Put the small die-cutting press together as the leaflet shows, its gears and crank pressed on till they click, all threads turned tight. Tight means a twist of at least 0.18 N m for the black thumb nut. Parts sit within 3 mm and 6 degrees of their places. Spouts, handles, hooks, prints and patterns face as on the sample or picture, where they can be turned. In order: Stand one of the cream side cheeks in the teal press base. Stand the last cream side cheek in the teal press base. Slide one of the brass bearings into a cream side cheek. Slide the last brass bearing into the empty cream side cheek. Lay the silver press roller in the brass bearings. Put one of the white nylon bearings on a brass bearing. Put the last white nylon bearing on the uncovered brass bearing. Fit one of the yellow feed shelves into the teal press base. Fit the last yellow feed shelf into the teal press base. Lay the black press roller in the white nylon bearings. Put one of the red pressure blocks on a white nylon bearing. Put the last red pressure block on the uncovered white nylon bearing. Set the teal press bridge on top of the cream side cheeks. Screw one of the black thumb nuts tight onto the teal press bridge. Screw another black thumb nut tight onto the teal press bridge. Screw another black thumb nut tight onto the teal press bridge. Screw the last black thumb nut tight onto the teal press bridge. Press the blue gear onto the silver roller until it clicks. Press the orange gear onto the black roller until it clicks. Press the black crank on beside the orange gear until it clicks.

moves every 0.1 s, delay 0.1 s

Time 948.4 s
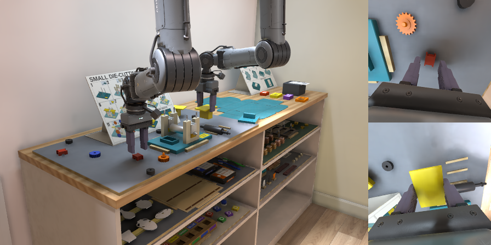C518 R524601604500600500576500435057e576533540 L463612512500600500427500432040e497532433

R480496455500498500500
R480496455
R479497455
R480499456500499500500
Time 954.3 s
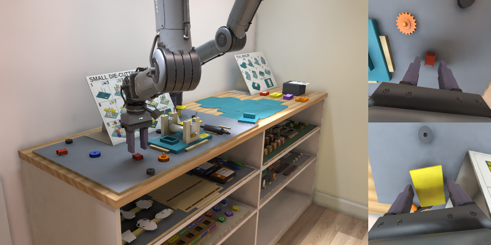C518 R491611644500600500469500405074e545524578 L462612512500600500427500432040e497532433

hold
hold
R500499500500500500460
R500499500500500500490
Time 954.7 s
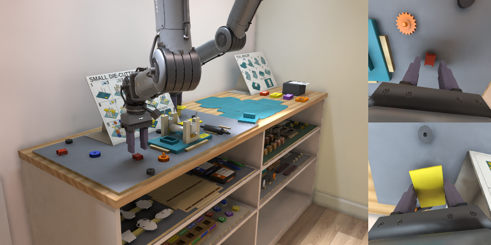C518 R491611644500600500469500405057e545523578 L462612512500600500427500432040e497532433

R500500500500500500490
R500499500500500500490
R500491500
R500481500
R500466500
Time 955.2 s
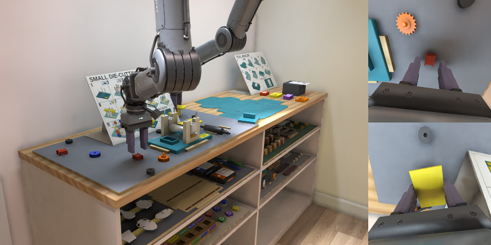C518 R491609644500600500469500405057e545524578 L462612512500600500427500432040e497532433

R499453500
R500447498
R502447495501497499500
R505455482506492498500
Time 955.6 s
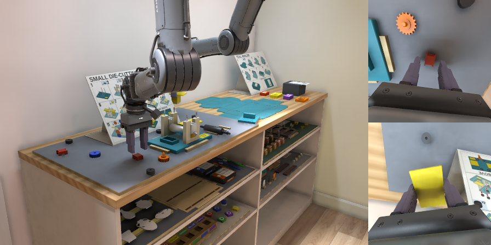C518 R491591644499600501469500405057e547527573 L462612512500600500427500432040e497532433

R507464469513487497500
R508476458518483494500
R507485453520480493500
R505493450518477492500
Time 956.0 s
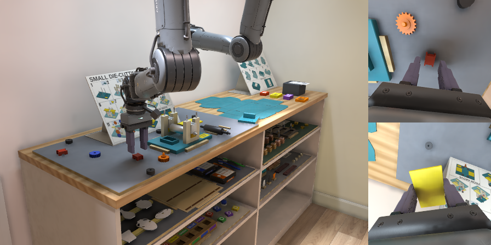C518 R494574632503598519486519403057e561531564 L462612512500600500427500432040e497532433

R504498447513474491500
R502501445506471492500e533491514
R500502443500469492500
R498503442494466492500
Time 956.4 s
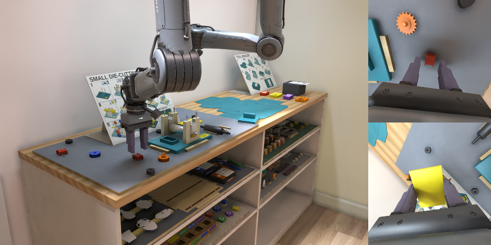C518 R496572609502592540526538411057e583528572 L462612512500600500427500432040e497532433

R496502442489465493500
R495503440486467495500
R494502440485471496500
R492502441486482497500
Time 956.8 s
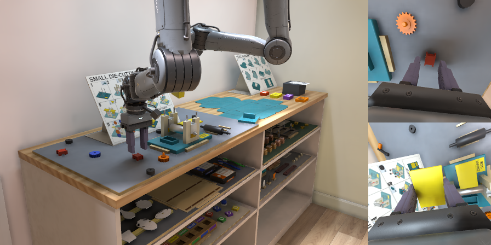C518 R495573583494597525570522432057e585532554 L462612512500600500427500432040e497532433

R491503442487493498500
R491508445489500497500
R490513447492503497500
R489523454495504497500
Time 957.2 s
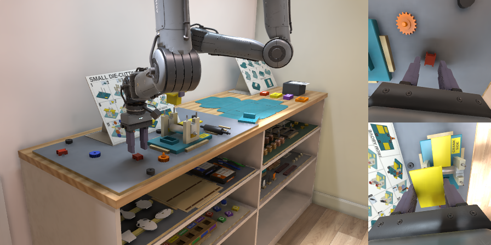C518 R491575558495600505581507441057e580533536 L463612512500600500427500432040e497532433

R491534463497503497500
R495545478498502498500
R499548492
R501539500
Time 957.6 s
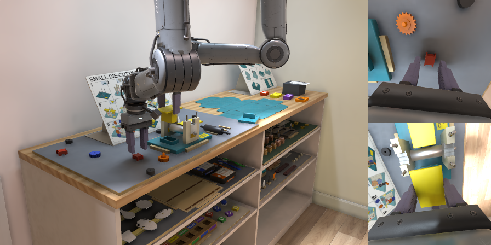C518 R488589541500600500578500438057e577533540 L462612512500600500427500432040e497532433

R500525502500500500500
R499512501
hold
hold
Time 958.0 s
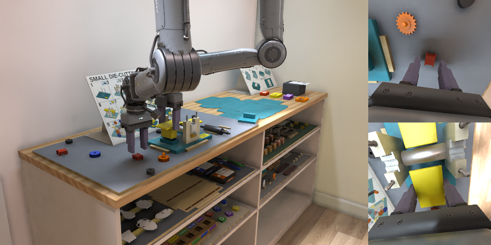C518 R488601542500600500578500438057e576534546 L462612512500600500427500432040e497532433

R500499501
hold
hold
R501503501
R501506501
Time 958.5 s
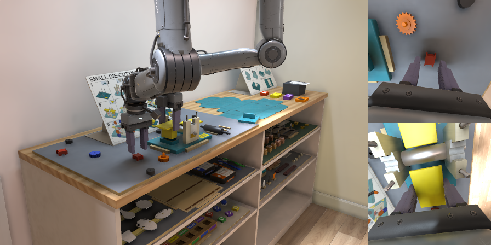C518 R488602542500600500578500437057e576534546 L462612512500600500427500432040e497532433

R501507501
R500506501501501501500
hold
R500500500500500500500
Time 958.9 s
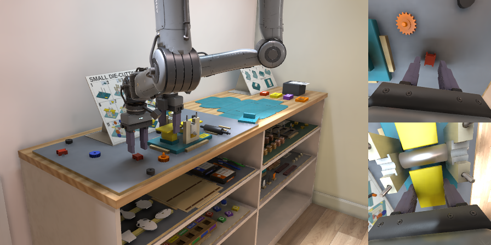C518 R488604542500600501578501437057e576533548 L462612512500600500427500432040e497532433

hold
hold
R500502501
R500504500
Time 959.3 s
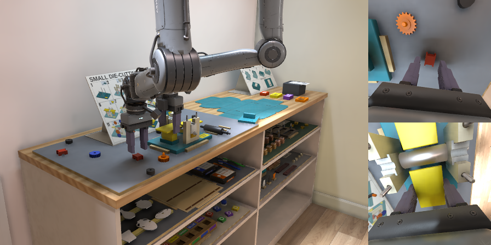C518 R488604542500600501578501437057e576533548 L462612512500600500427500432040e497532433

R500505500
R500505500500500500512
hold
hold
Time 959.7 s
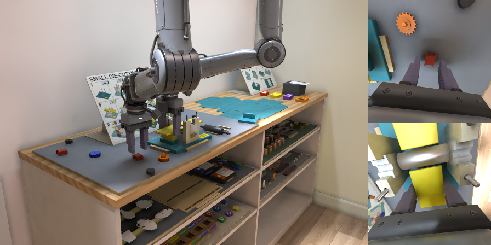C518 R488607542500600500578500437057e575533548 L462612512500600500427500432040e497532433

R500500500
hold
hold
R500499500
R500492500
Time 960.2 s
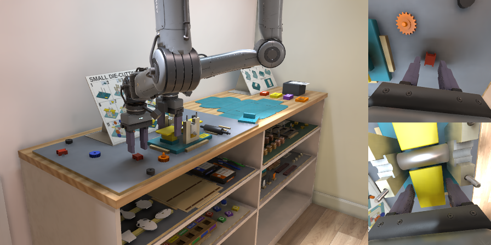C518 R488607542500600500578500437069e575533549 L462612512500600500427500432040e497532433

R500482500
R500468500
R501458503500502500479
R507460514500511500500
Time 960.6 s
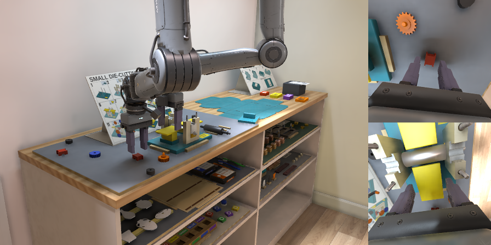C518 R488599542499600500578501437069e577533545 L462612512500600500427500432040e497532433

R515469526500521499500
R523483536500530499500
R528497540500536500500
R533507541501539499500
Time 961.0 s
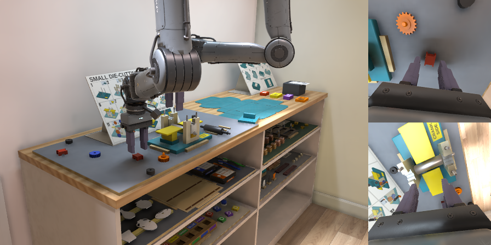C518 R494585552500600500557500417048e582532537 L462612512500600500427500432040e497532433

R535512538501539499500
R536515534500538500500
R538518531500538500500
R540521527501537500500
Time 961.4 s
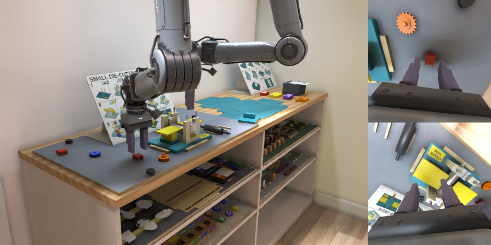C518 R509590569500600500501500400048e591530531 L462612512500600500427500432040e497532433

R541523524501535500500
R539527519501531500500
R533530515500526500500
R522526509500517500500
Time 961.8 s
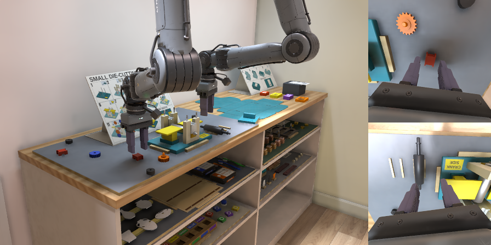C518 R524598579500600500455500411048e593527521 L463612512500600500427500432040e497532433

R509519504501508500500
R503511501
hold
hold
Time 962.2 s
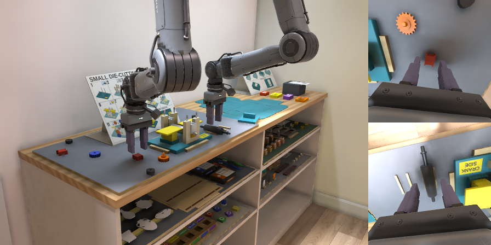C518 R532608582500600500436500423048e591526518 L462612512500600500427500432040e497532433

hold
R499504501
R499509501499500499500
R499514501
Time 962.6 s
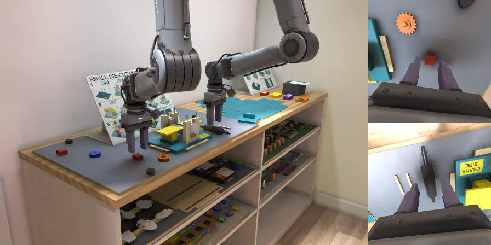C518 R532609582500600500437500423048e591526518 L462612512500600500427500432040e497532433

R499518501500500500500
R500517500
R500511500
R500505500
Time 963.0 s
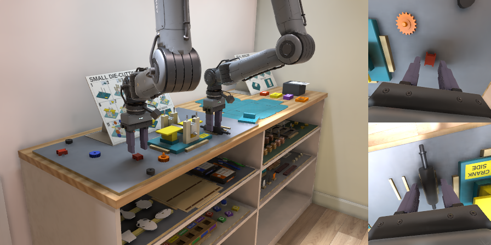C518 R532616582500600500437500423048e589528521 L462612512500600500427500432040e497532433

R500502500
hold
R500500500500500500460
R500500500500500500460
R500500500500500500460
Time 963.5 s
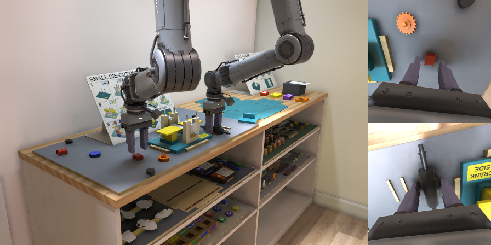C518 R532618583500600500437500423048e589528521 L462612512500600500427500432040e497532433

hold
R500500500500500500463
hold
R500498500
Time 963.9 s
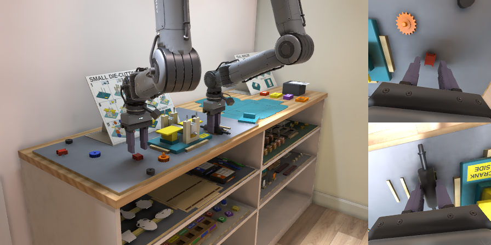C518 R532618582500600500437500423029e588528521 L462612512500600500427500432040e497532433

R500492500
R498483499
R493471496
R487460492
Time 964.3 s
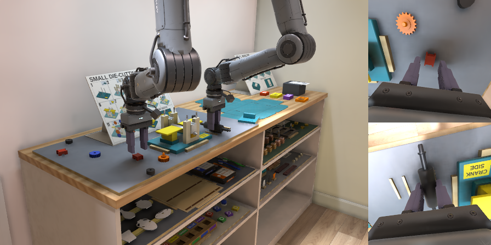C518 R532613582500600500437500423029e589527520 L462612512500600500427500432040e497532433

R481457486
R476461481
R471466477
R468469475
